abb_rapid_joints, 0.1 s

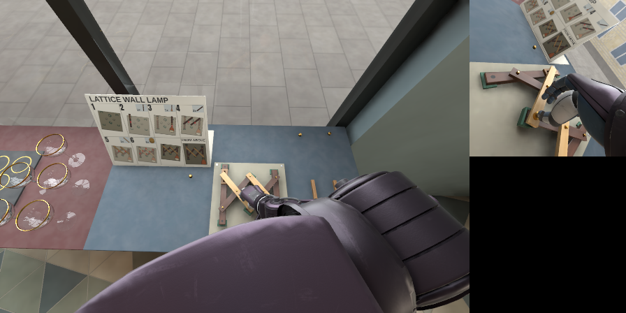R joints -11 50 -58 124 -21 -57 69, 239 -130 71, 0 0 -100, 98 20 0, 21, tips 11 23 104, 20 56 105, 5 57 105, -8 34 55, -18 33 50. Torso joints 848. Base. Head -22 63. Camera 105 -26 749, 42 -17 -89, -38 -92 0
MoveAbsJ [-11.1,49.9,-57.9,124.2,-21.0,-57.0,69.0], vmax, fine, tool0;
g_MoveTo 21.1;
Set_thumb [11.4,22.8,103.6];
Set_index [19.8,56.4,105.1];
Set_middle [5.0,56.5,105.3];
Set_ring [-8.3,34.3,54.9];
Set_little [-18.0,32.7,50.2];
Set_torso [847.7];
Set_base [0.0,0.0,0.0];
Set_head [-22.3,62.9];

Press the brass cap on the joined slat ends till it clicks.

MoveAbsJ [-11.3,49.4,-58.0,122.6,-22.0,-55.9,69.6], vmax, fine, tool0;
g_MoveTo 21.9;
Set_thumb [12.5,21.9,104.3];
Set_index [19.8,55.9,105.0];
Set_middle [5.0,56.6,105.3];
Set_little [-17.8,32.6,50.3];
Set_torso [846.8];
